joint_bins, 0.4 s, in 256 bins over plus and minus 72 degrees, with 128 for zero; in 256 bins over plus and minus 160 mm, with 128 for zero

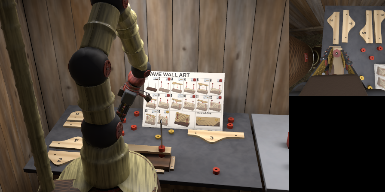R joints 19 -7 46 110 37 44 -133, 416 -11 206, 4 42 -90, 99 -10 -1, 27. Torso joints 289. Camera -888 -145 1015, 88 1 -47, -2 -100 -4

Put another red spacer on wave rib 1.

128 138 140 120 139 117 114 31 128
